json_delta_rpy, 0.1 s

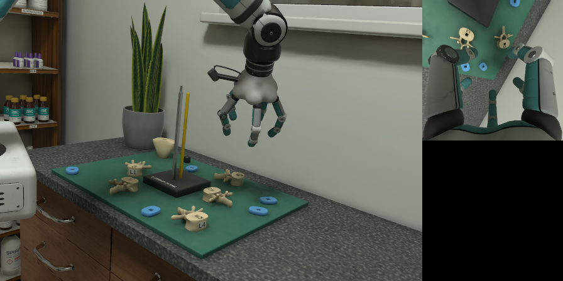R 650 40 207, 23 34 -91, 97 -17 18, 92, tips 0 -55 147, 52 -17 147, 32 43 147, -32 44 147, -52 -17 147. Base. Camera 87 -687 391, 52 82 -24, 85 -51 10

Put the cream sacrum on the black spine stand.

{"arm": {"position": {"x": 9.0, "y": 22.6, "z": 3.6}, "rotation": {"roll": -1.0, "pitch": -0.2, "yaw": 1.3}, "grip": 0.59}}
